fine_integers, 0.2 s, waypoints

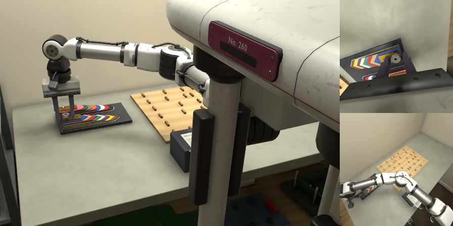R 791 319 58, -1 0 -100, 13 99 -1, 34. Base. Camera -343 438 620, 82 -35 -45, -39 -92 1
79115,31877,5819,-2045,-31283,74,3447,0,0,0

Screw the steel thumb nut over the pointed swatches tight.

79144,31875,5833,-2083,-31278,64,1628,-2,1,0
